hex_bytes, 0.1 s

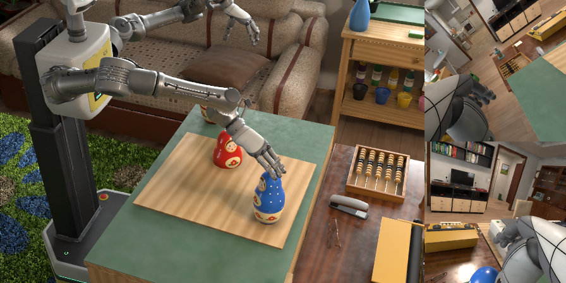R 174 1061 1262, 44 90 1, 47 -22 -85, 95, tips 10 -3 135, 25 107 136, 6 108 136, -11 109 132. L 106 982 1945, 0 100 0, -96 0 29, 104, tips 9 10 133, 25 -112 135, 6 -113 135, -11 -113 131. Base. Camera 1297, 0 61 79, 100 1 0

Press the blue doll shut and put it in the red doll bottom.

80B80F7FD86E7577A43478027E77F68008008007FF7E57FF800800800800800800800800800000800800800800800800800800800800800800800800800
